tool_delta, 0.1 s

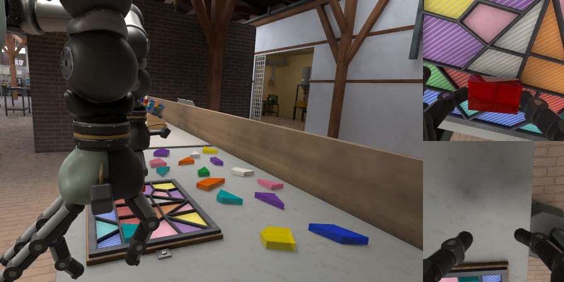R -122 216 305, -1 100 1, -91 0 -42, 48, tips 0 -33 145, 23 103 129, 0 32 146, -23 103 129. L -177 230 619, -2 100 3, 57 3 -82, 53, tips 0 37 145, 23 -78 145, 0 -34 147, -23 -84 143. Base. Camera 298, 1 19 98, 100 -5 0

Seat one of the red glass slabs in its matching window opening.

R510504499500500500501t500500500i500499500m500500500r500499500 L475530502500500515485t500489498i500499499m500517497r500495496
